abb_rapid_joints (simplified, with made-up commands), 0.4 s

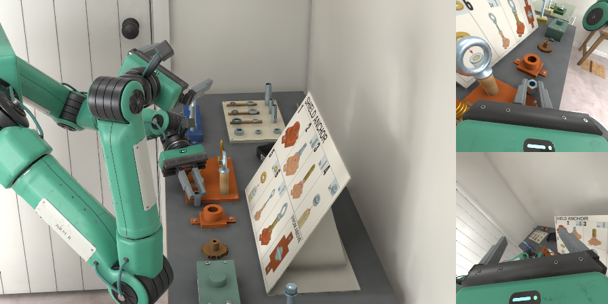R joints 38 34 41 135 -87 98 29, 415 -362 455, 75 65 -7, 57 -71 -42, 110. L joints 43 21 -62 99 -101 47 -35, 527 -122 36, 3 -87 -48, -100 -3 0, 20. Torso joints 588. Camera -7 -1615 951, 34 82 -45, 92 -38 0
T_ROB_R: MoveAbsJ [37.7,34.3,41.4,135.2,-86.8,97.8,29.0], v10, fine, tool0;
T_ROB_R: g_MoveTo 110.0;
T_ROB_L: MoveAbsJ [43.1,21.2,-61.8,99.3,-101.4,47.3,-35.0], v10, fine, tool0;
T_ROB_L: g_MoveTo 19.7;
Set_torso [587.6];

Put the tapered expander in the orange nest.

T_ROB_R: MoveAbsJ [37.7,34.3,41.5,135.1,-86.8,97.8,29.0], v10, fine, tool0;
T_ROB_L: MoveAbsJ [56.7,17.8,-68.7,98.6,-106.1,66.6,-22.9], v150, fine, tool0;
T_ROB_L: g_MoveTo 10.9;
